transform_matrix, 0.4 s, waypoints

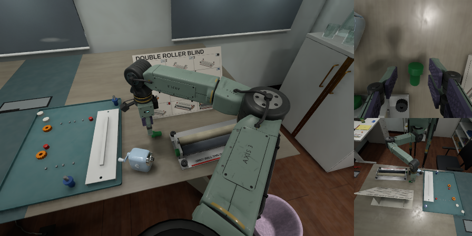R 706 134 826, 1 0 -100, 95 32 0, 46. Base. Head 2 45. Camera 237 2 1343, 71 2 -70, 3 -100 0
matrix: -0.320 0.948 0.006 0.706 0.948 0.320 -0.003 0.134 -0.004 0.004 -1.000 0.826; gripper: 0.046
base: 0.000 0.000 0.000
head: 0.031 0.780

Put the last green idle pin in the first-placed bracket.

matrix: -0.257 0.966 0.001 0.713 0.966 0.257 -0.001 0.133 -0.002 0.001 -1.000 0.778
head: 0.033 0.781
